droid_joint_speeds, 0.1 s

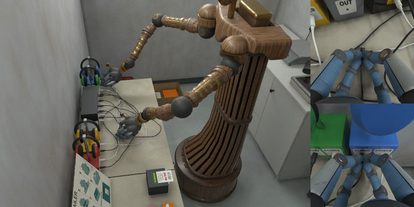R joints 53 86 -129 93 4 -34 -119, 858 -383 53, 80 1 -60, -42 -71 -57, 5, tips 0 -12 180, 13 0 179, 0 13 179, -13 0 179. L joints 42 88 -133 108 10 -42 -122, 751 186 21, 67 -17 -72, 31 -81 49, 9, tips 0 14 179, 14 0 179, 2 -14 178, -14 3 178. Torso joints 413. Base. Camera 723 1539 1381, -12 -76 -63, -99 15 1

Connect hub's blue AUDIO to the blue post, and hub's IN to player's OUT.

[0.00, 0.00, 0.00, 0.00, 0.00, 0.00, 0.00, 1.00, 0.000, 0.000, 0.000, 0.000, 0.000, 0.000, 0.000, 0.000, 0.000, 0.000, 0.000, 0.000, 0.00, 0.02, 0.00, 0.01, 0.01, 0.00, 0.00, 1.00, 0.000, -0.033, -0.015, -0.045, 0.001, -0.025, 0.002, 0.045, -0.028, 0.049, -0.002, -0.028, 0.000, 0.000, 0.000, 0.00]
